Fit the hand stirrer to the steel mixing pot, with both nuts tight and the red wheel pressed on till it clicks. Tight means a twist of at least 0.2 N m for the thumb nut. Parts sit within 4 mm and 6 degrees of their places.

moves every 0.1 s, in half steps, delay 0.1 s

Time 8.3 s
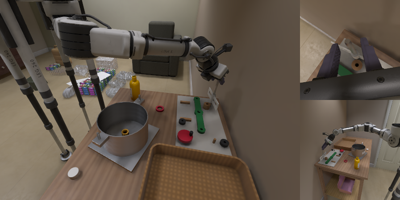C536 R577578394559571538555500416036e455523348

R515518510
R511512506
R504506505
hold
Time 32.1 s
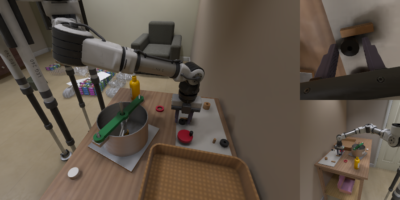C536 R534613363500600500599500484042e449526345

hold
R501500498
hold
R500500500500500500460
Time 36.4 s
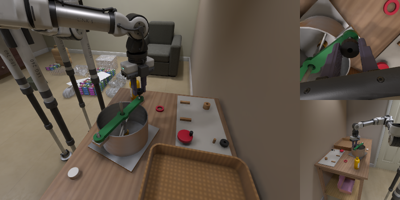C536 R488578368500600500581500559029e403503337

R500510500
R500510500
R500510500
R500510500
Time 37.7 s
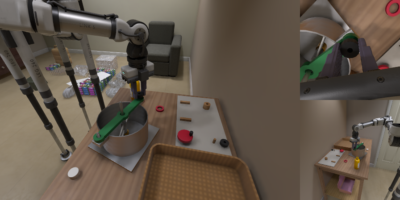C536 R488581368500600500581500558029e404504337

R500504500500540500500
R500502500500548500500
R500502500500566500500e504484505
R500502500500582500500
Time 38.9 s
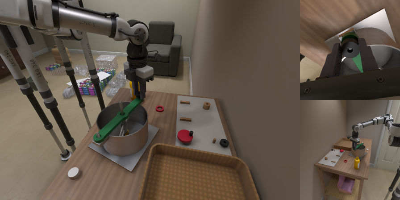C536 R488581368500600500568500427038e404501338

R501500498500426500500
R501500498500402500500e498518495
R500500500500392500500
R500500500501390498500e496516495
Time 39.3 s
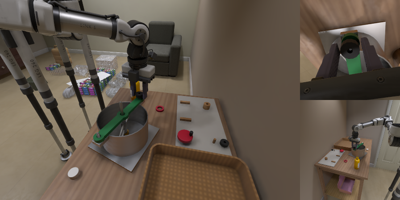C536 R488581368500600500597500477038e404505337

R500500500501388498500
R498500499500388500500
R500500500500390500500e497514496
R500500500500390500500
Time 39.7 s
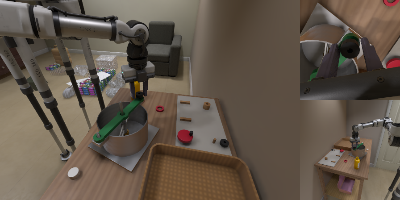C536 R488581368500600500582500557038e404509336

R500500500500390500500e497514496
R500500500501390498500
R500500500501390498500e496514498
R500500500500390500500
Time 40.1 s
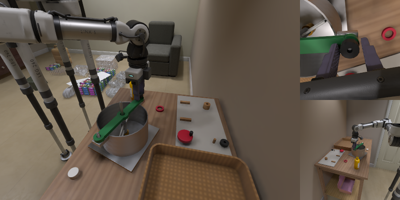C536 R488581368500600500514500599038e403513335

R500500500498390499500e501512498
R500500500500390500500
R500500500500388500500e501512498
R502500501501388498500
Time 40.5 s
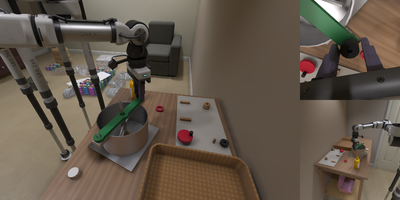C536 R488581368500600500437500577038e403516335

R500500500501390498500e498510499
R498500499500390500500
R500500500500390500500e503508499
R502502501500390500500
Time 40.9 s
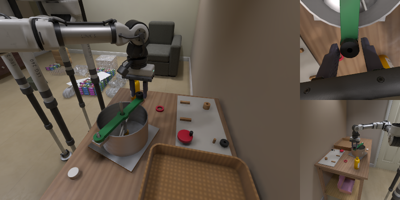C536 R488581368500600500400500506038e403518335

R500500500501390498500e500508500
R500500500501390498500
R500500500498390499500e496506498
R500500500498390499500
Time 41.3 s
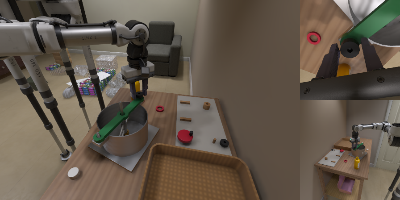C536 R488581368500600500428500431038e403520334

R500500500500390500500e498504499
R500500500502392501462
R500500500500412500500
R500500500501438498500e496502500
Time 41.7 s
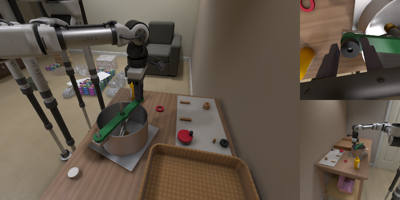C536 R488581368499600500500500400038e403522334

R500500500501466498500
R500500500500488500500
hold
hold
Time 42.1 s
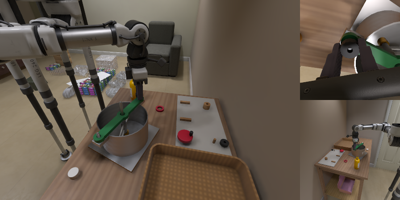C536 R488581368500600500521500402028e403522334

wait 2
R500500500500524500500
R500500500500550500500
R500500500500576500500
R500500500500598500500e502492501
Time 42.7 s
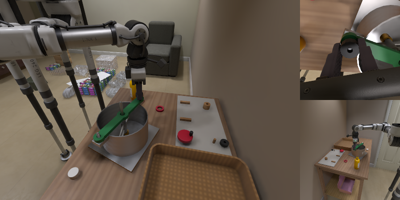C536 R488581368500600500496500400028e403522334

R500500500500608500500
R500500500500610500500e497488501
R500500500502610501500
R499500502501610503500e500488500
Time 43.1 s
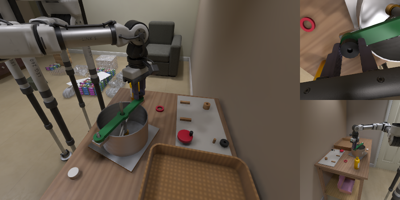C536 R488581368500600500426500433028e403520335

R499500502499610502500
R499500502500610500500e504488502
R500500500502610501500
R500500500501610503500e500486500
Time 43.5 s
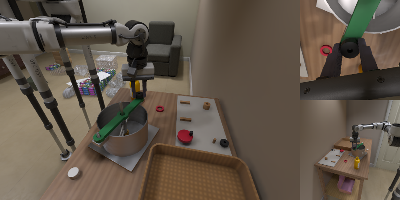C536 R488581368501600500400501509028e403518335

R499500502501610503500
R499500502502610501500e499486502
R499500502502610501500
R499500502501610503500
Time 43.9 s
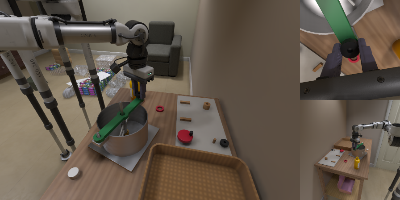C536 R488581368501600500439501579028e403515335

R500500500501610503500e504484502
R500500500502610501500
R500500500502610501500e501484503
R499498502502610501500
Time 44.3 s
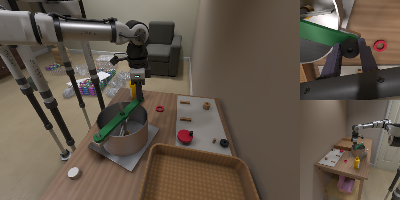C536 R488581368500600499517501599028e403512336

R499498502502610501500
R499498502502610501500e503484504
R500498500502610501500
R500498500502610501500e504480505
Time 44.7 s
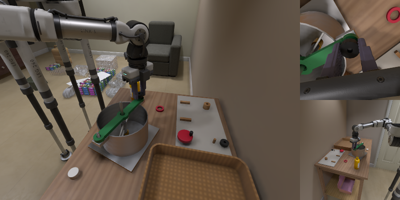C536 R488582368500600499584500555028e404508336

R500498500502612501500
R499498502500612500500e502480505
R499498502500610500500
R499498502500606500510e503478506
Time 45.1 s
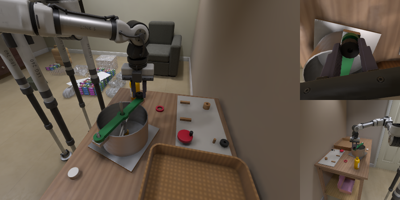C536 R488582368500600500597500475028e404504337

R499498502500586500500
R499498502500558500500
R499498502500512500500
R500498500500464500500e503506499
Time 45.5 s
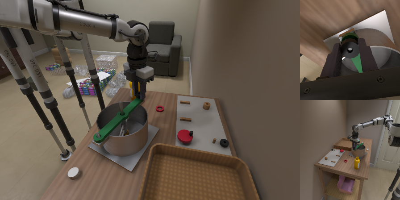C536 R488581368500600500570500429038e404502338

R501500498500424500500
R500502500500402500500e498518495
R500500500500392500500
R500500500500390500500e496516495
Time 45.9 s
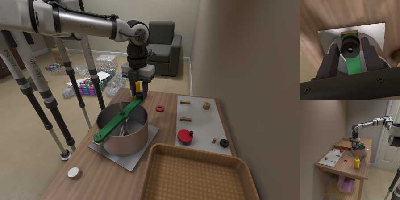C536 R488581368500600500598500480038e404506337

R500500500500390500500
R500500500500390500500e496518495
R500500500500390500500
R500500500500388500500e497516496
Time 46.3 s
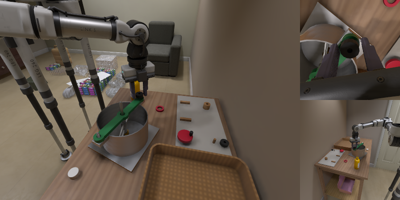C536 R488581368500600500581500558038e403510336

R501500498500388500500
R501500498500390500500e499514497
R500500500500390500500
R500500500500390500500e501512498
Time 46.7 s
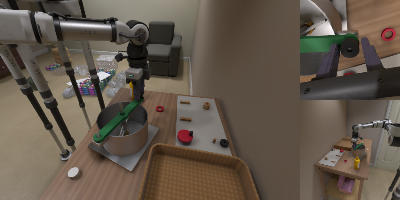C536 R488581368500600500512500599038e403513335

R500500500500390500500
R500500500500390500500e496508498
R500500500500390500500
R500500500500390500500e501510498
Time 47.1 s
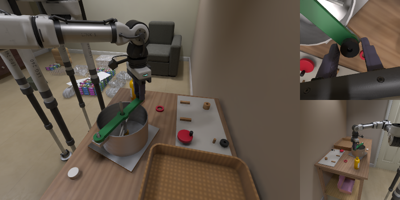C536 R488581368500600500435500576038e403516335

R500500500500390500500
R500502500500390500500e496508498
R500500500501388498500
R500498500501388498500e500512500
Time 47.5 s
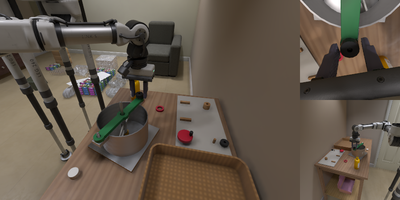C536 R488582368500600500400500504038e403518335

R500500500500390500500
R500502500500390500500e503508499
R500500500500390500500
R500500500501390498500e500508500
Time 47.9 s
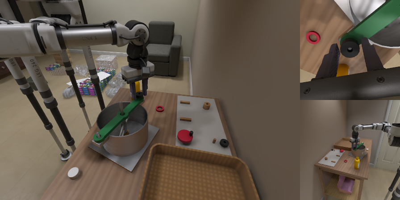C536 R488581368500600500430500429038e403521334

R500500500501390498500
R498500499500394500462e500504500
R500500500500412500500
R500500500500436500500
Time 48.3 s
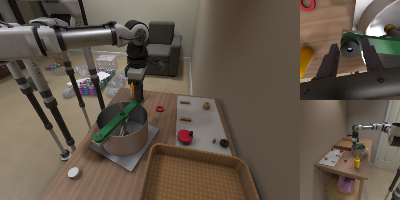C536 R488581368500600500502500400038e403522334

R500500500500466500500
hold
hold
hold
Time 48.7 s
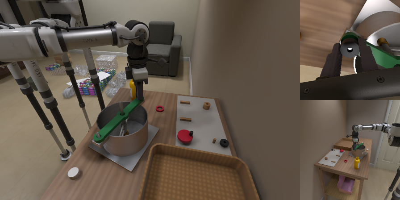C536 R488581368500600500523500403029e403523334

hold
R500500500500522500500e496490500
R500500500500550500500
R500500500500578500500
R500500500500598500500e502494501
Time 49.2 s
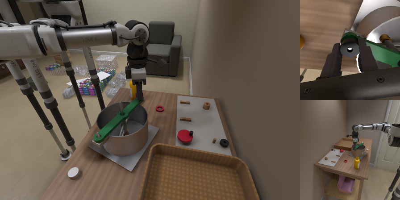C536 R488581368500600500498500400029e403522334

R500500500500608500500
R500500500500610500500e497490501
R500500500499610502500
R500500500499610502500
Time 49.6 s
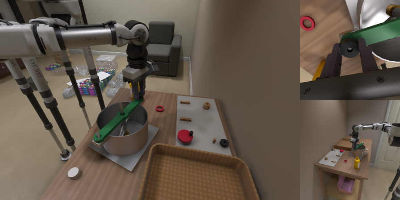C536 R488581368500600500427500432029e403520335

R500500500499610502500e500486500
R500500500499610502500
R500500500499612502500e500484500
R500500500501612503500
